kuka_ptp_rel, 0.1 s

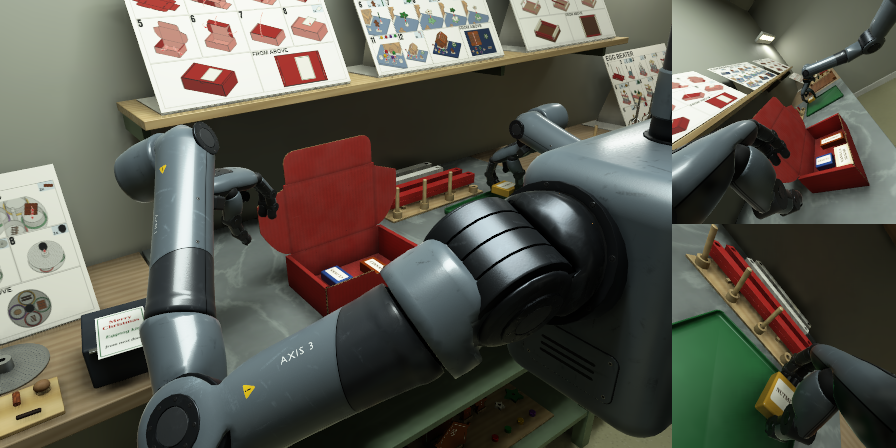R joints 29 44 1 74 38 -69 -12, 663 -516 48, 1 -17 -99, 100 9 -1, 50, tips 16 14 124, 27 80 125, 6 80 125, -13 40 59. L joints 22 56 3 111 100 -75 -33, 556 233 203, 16 -32 -94, -39 85 -35, 45, tips 17 -16 124, 26 -78 125, 6 -78 125, -13 -40 67. Torso joints 636. Base. Camera -172 525 555, 77 -47 -42, -54 -84 -5

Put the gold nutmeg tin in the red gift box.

R: PTP_REL {A1 0.23, A2 0.17, A3 0.08, A4 0.18, A5 0.09, A6 -0.44, A7 0.08}
R: GRIP(35.1)
R: SET_ring({ring_x 0.0, ring_y 1.0, ring_z -1.4})
L: GRIP(45.7)
